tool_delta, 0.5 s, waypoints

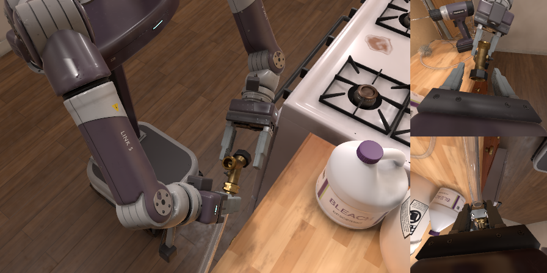R 39 650 286, 56 75 36, -81 41 42, 37. L 74 631 371, -27 34 -90, -88 28 37, 62. Camera 777, 0 83 56, 100 0 0

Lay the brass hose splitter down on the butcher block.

R499500499500499500463 L499501502500501500460
